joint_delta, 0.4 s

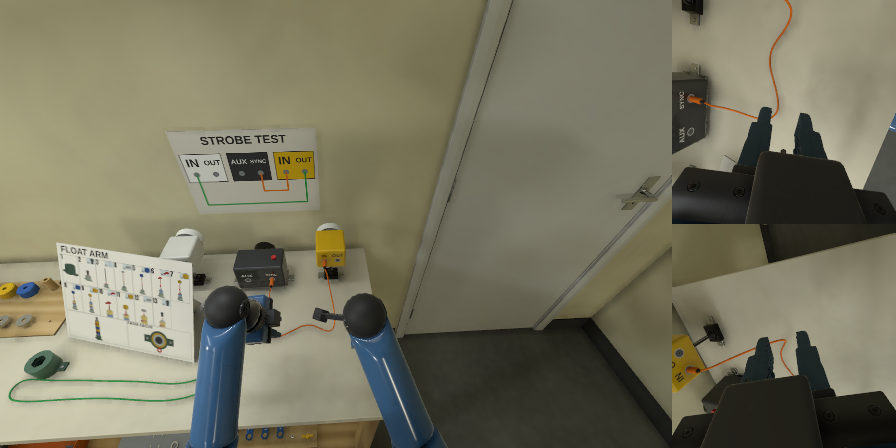R joints -27 4 126 -14 -112 112, 457 -85 183, 37 -6 -93, -93 3 -37, 26. L joints -7 3 127 10 -110 -79, 472 125 185, 32 -20 -93, -95 -1 -32, 27. Torso joints 698. Base. Camera 114 -10 841, 74 -4 -67, -5 -100 0

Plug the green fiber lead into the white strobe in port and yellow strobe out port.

R499501500499500500500 L502499501501500499500 B489565500
